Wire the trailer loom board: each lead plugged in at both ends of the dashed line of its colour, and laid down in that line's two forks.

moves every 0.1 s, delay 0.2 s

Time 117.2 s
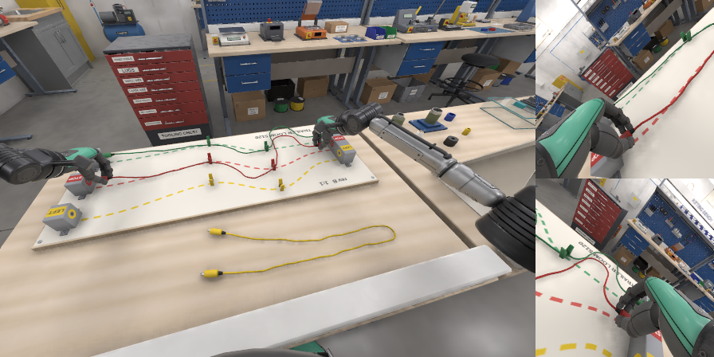C547 R545606390497599517471483594008t515533624i524554625m506557626r490543556l478542551e593562284 L379604350493598517510517402008t516467625i524445625m507443624r490458556l478458551e372537238 E500542

R511499502 L491499497500498499500
R509500502 L492499497
R509500502 L492500498
R508500502 L492500498
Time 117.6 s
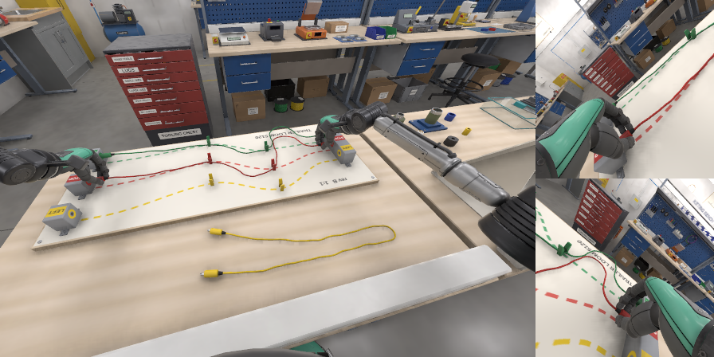C547 R548606390496599517469483594008t515533624i524554625m506557626r490543556l478542551e594561284 L376604349494598517512517402008t516467625i524445625m507443624r490458556l478458551e372537237 E500542

R507499501 L493500498t502475491i498509497m498511495
hold
hold
Lt500478491i497512495
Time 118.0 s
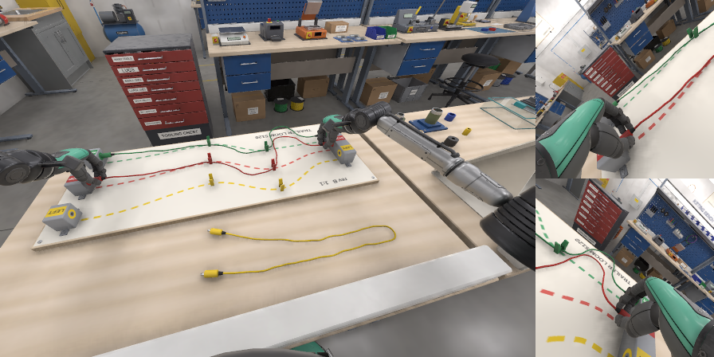C547 R550606391496599516469483593008t516534624i524555625m506557626r490543556l478542551e595561283 L375604349494598517512517402008t517466625i524443626m506443624r490458556l478458551e372536236 E500542

R505500500t502528489i497486495m500486493 Lt500474489i497514494m500514492
R509501500t503533485i496484493m499483491 L493500496t501469486i496517493m500516491
R513502499t503534484i496483492 L490501493t501468485m499517491
R518502499i495482492m499482490 L486501491
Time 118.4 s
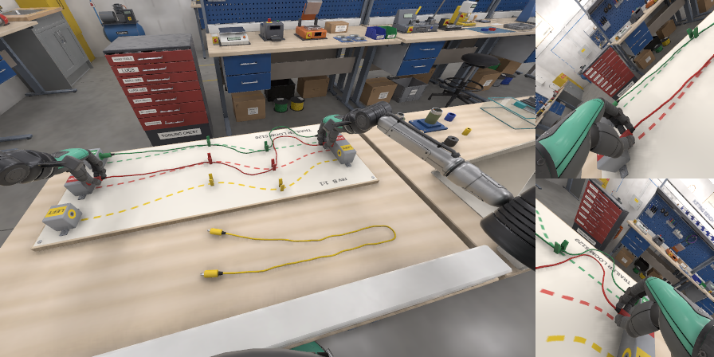C547 R550606391496599517468483593007t517535624i525556626m503558626r490543556l478542551e595561283 L374604349495598517512518402008t518465625i523443626m509443624r490458556l478458551e372536236 E500542

R521502498 L484502490
R522502497 L484502489
R521503497 L482503488t502467484i497518492m495515493
R520503499500502498500 L481503490
